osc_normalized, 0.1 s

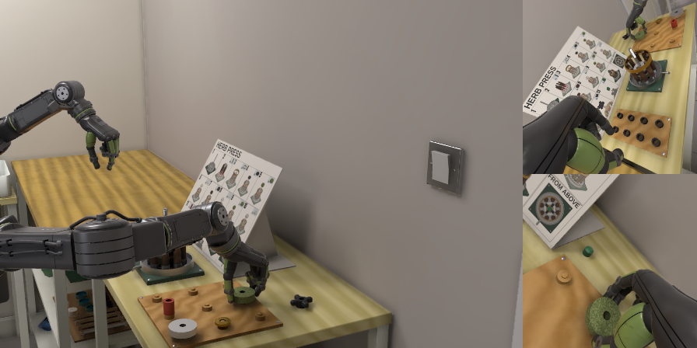R 554 -317 24, 0 0 -100, 99 16 0, 48, tips 15 12 125, 24 75 126, 6 75 125, -10 40 66, -21 39 59. L 425 245 214, 0 0 -100, -64 77 0, 12, tips 15 -28 124, 15 -66 126, 7 -43 74, -10 -40 66, -21 -39 60. Base. Camera -76 -1425 614, 50 83 -24, 86 -52 0

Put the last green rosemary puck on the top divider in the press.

[0.001, 0.001, 0.018, 0.000, 0.000, 0.000, 0.35, 0.000, 0.017, 0.000, 0.000, -0.007, 0.000, 0.000, -0.011, -0.005, 0.000, -0.003, -0.006, 0.000, -0.003, -0.006, 0.000, 0.000, 0.000, 0.000, 0.000, 0.000, 0.77, 0.000, 0.000, 0.000, 0.000, 0.000, 0.000, 0.000, 0.000, 0.000, 0.000, 0.000, 0.000, 0.000, 0.000, 0.000, 0.000, 0.000, 0.000]
